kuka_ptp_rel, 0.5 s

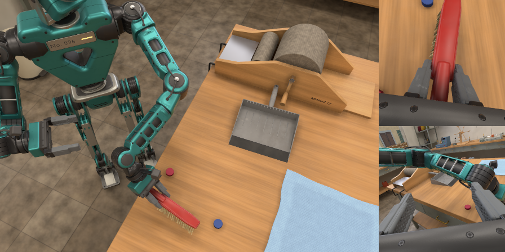R joints 17 19 -2 118 -81 78 -43, 395 -67 1082, 9 99 -7, 99 -9 -4, 94. L joints 73 15 -90 71 -144 84 97, 617 124 877, 53 36 -77, 56 -83 0, 36. Torso joints 213. Camera 952 102 1816, -52 19 -83, 35 94 0

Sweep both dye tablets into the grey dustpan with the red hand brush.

L: PTP_REL {A1 -0.53, A2 16.52, A3 -3.19, A4 26.52, A5 -3.35, A6 -6.55, A7 -6.94}
L: GRIP(0.0)
